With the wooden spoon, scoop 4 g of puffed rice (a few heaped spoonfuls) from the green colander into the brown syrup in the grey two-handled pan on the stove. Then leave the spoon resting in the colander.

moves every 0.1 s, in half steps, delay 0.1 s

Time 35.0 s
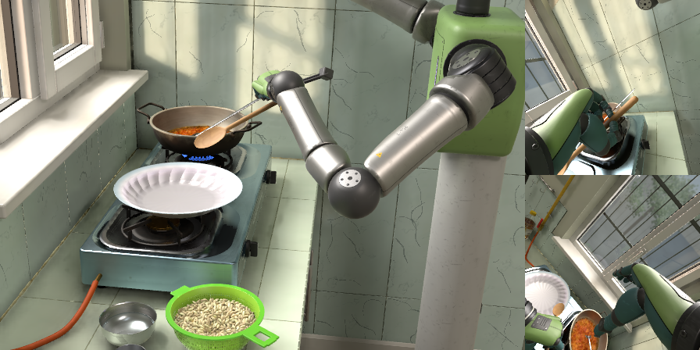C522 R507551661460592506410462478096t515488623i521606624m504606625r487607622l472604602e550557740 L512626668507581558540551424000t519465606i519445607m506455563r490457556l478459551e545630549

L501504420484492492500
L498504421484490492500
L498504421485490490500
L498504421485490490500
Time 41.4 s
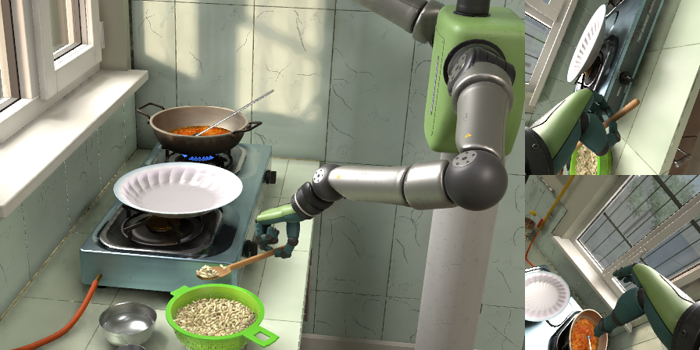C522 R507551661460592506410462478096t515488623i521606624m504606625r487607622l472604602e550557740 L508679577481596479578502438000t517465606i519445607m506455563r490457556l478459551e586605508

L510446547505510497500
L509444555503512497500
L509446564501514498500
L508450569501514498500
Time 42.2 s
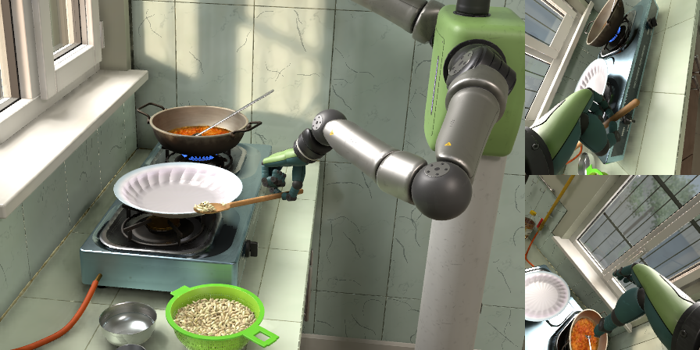C522 R507551661460592506410462478096t515488623i521606624m504606625r487607622l472604602e550557740 L512658605481597487565502424000t517465606i519445607m506455563r490457556l478459551e574612514

L508482582500518500500
L506484583500518500500e440534554
L505486582500518500500
L505488582501518498500
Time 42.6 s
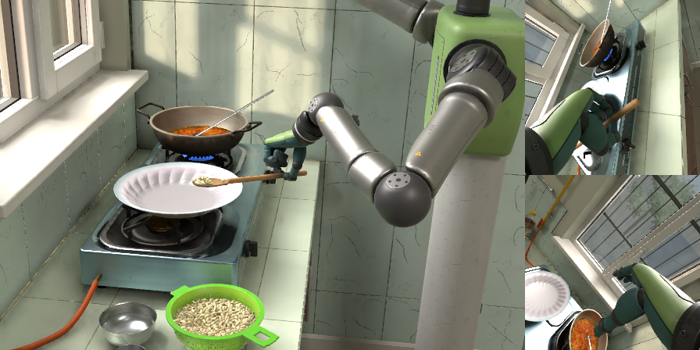C522 R507551661460592506410462478096t515488623i521606624m504606625r487607622l472604602e550557740 L514655623480598490554502416000t517465606i519445607m506455563r490457556l478459551e562622525

L505488582503518500500
L503486581502518501500
L501486581500518500500
L499486580501518498500
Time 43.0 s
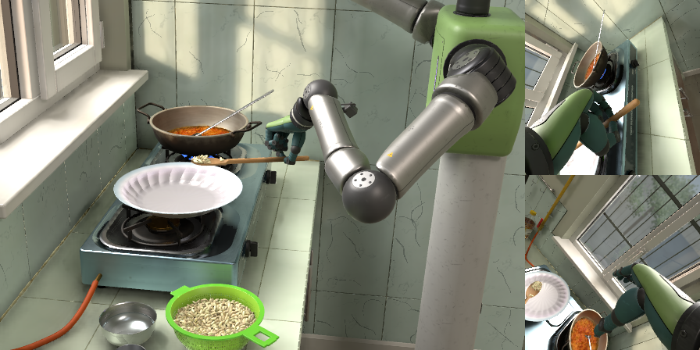C522 R507551661460592506410462478096t515488623i521606624m504606625r487607622l472604602e550557740 L515652641480598493542502409000t517465606i519445607m506455563r490457556l478459551e550627540

L500488578501518498500
L500488578500518500500
L499486580502518501500
L498486578502516501500
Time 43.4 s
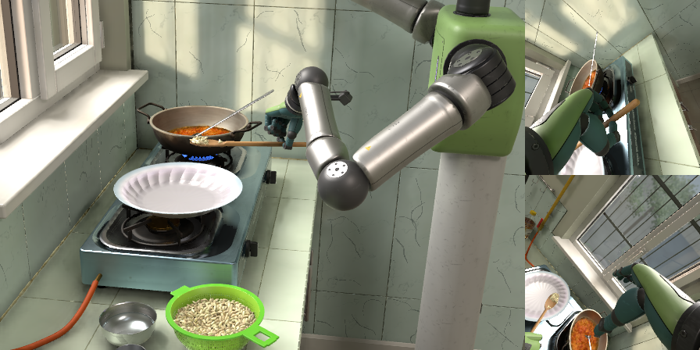C522 R507551661460592506410462478096t515488623i521606624m504606625r487607622l472604602e550557740 L515649659480598496529502404000t517465606i519445607m506455563r490457556l478459551e540629556

L496488577501516498500
L496488577501518498500
L496486574501518498500
L495486571504516498500
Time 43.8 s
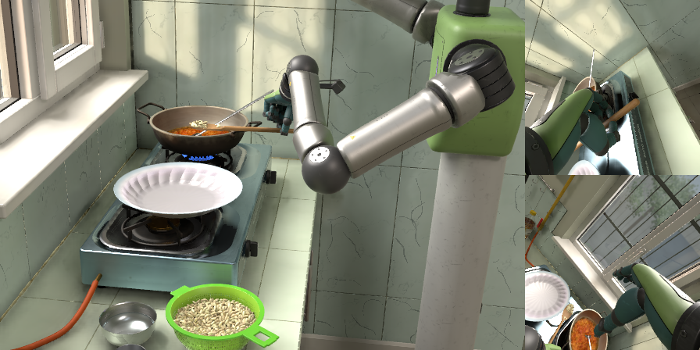C522 R507551661460592506410462478096t515488623i521606624m504606625r487607622l472604602e550557740 L514647676481598499516502401000t517465606i519445607m506455563r490457556l478459551e534628571

L494486567505514497500
L493488565505514494500
L493486562505514494500
L493486559506514492500
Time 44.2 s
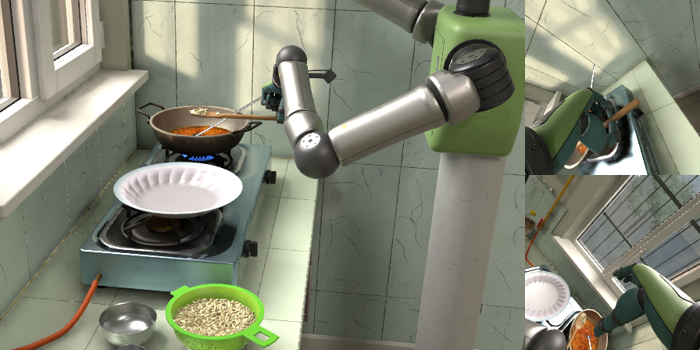C522 R507551661460592506410462478096t515488623i521606624m504606625r487607622l472604602e550557740 L513644691485599504505505400000t517465606i519445607m506455563r490457556l478459551e530626585

L492486553510512490500
L491488545513510490500
L492488538518508491500
L494488529522506489500
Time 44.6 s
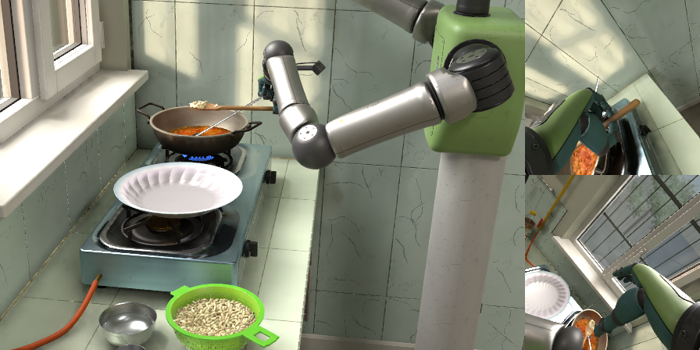C522 R507551661460592506410462478096t515488623i521606624m504606625r487607622l472604602e550557740 L511641702493599513497513401000t517465606i519445607m506455563r490457556l478459551e530625595

L495490519526504488500
L495490512530500489500
L496490507533498488500
L496490505534496487500
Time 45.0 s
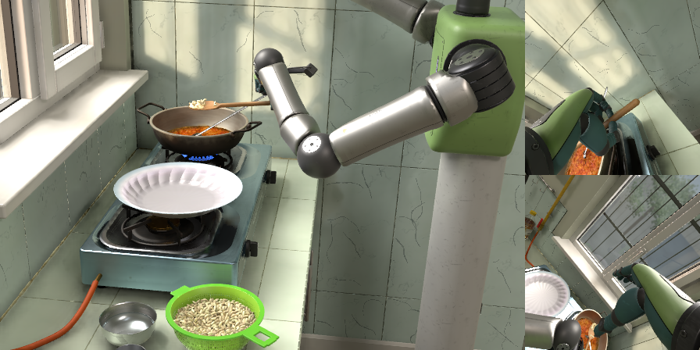C522 R507551661460592506410462478096t515488623i521606624m504606625r487607622l472604602e550557740 L511638707502594533497533406000t517465606i519445607m506455563r490457556l478459551e533630596

L495490503534496487500
L494490501534496487500
L493490502534494487500
L495490503536492485500e534542497
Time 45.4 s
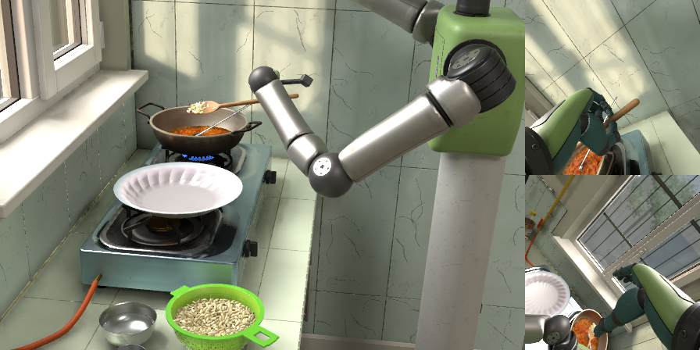C522 R507551661460592506410462478096t515488623i521606624m504606625r487607622l472604602e550557740 L510636709510582556504556417000t517465606i519445607m506455563r490457556l478459551e539640593

L496492505534492484500
L495494503533492486500
L493492505530492489500
L495492503527492489500
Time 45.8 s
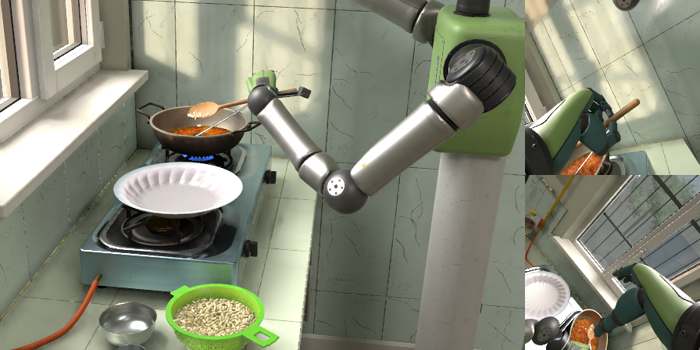C522 R507551661460592506410462478096t515488623i521606624m504606625r487607622l472604602e550557740 L509633710514564576516574434000t517465606i519445607m506455563r490457556l478459551e547649593

L496494502523494491500
L496496502519494492500
L497498503512496495500
L499500502507498498500
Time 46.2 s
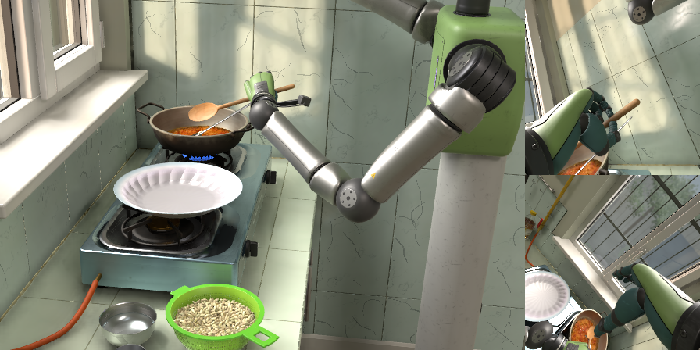C522 R507551661460592506410462478096t515488623i521606624m504606625r487607622l472604602e550557740 L508631712514550586524582448000t517465606i519445607m506455563r490457556l478459551e555655597

L500500500503498500500
L500498500
hold
hold
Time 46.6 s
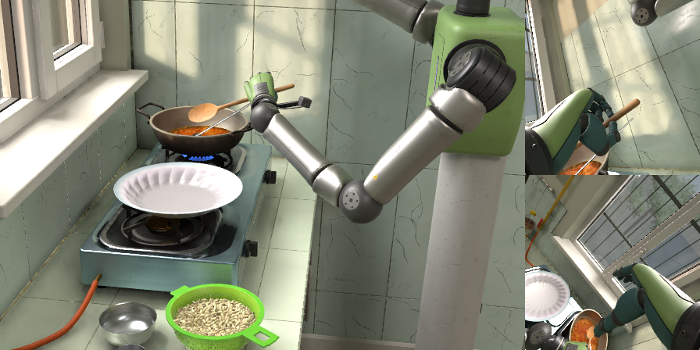C522 R507551661460592506410462478096t515488623i521606624m504606625r487607622l472604602e550557740 L508631712513548587526583450000t518465606i519445607m506455563r490457556l478459551e557657598

hold
L500500500
hold
hold
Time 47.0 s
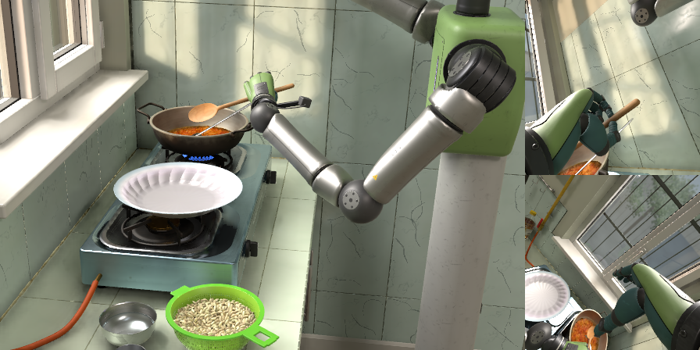C522 R507551661460592506410462478096t515488623i521606624m504606625r487607622l472604602e550557740 L508631712513548587525583450000t518465606i519445607m506455563r490457556l478459551e556657598

hold
hold
hold
hold
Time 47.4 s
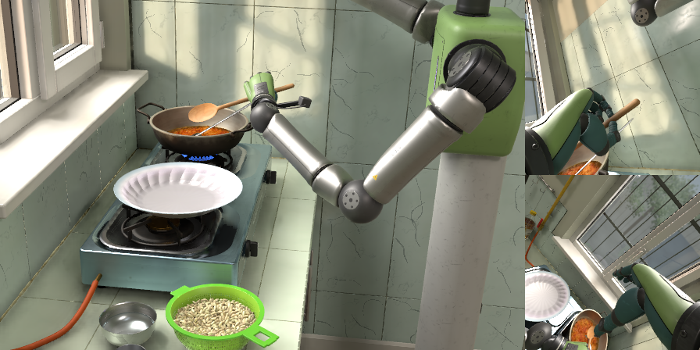C522 R507551661460592506410462478096t515488623i521606624m504606625r487607622l472604602e550557740 L508631712513548587525583450000t518465606i519445607m506455563r490457556l478459551e556657598

L502496491496500499500e487492481
L504490483492500501500e472482459
L505480465483498502500e457466433
L508474452476498501500e454458423
